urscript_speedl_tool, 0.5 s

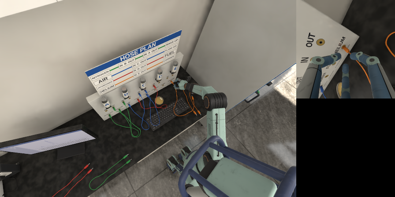R 292 1096 746, -39 66 64, 34 75 -56, 28, tips 0 -22 147, 19 11 146, -19 11 147. Base. Camera 1216, 1 89 46, 100 -1 0

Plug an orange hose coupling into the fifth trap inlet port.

speedl(in_tool([0.015, 0.026, -0.091, 0.00, 0.10, 0.08]), a=5)
rq_move(205)
set_thumb([0.000, 0.000, 0.000])
set_index([0.000, 0.000, 0.000])
set_middle([0.000, 0.000, 0.000])
set_base([0.000, 0.000, 0.000])
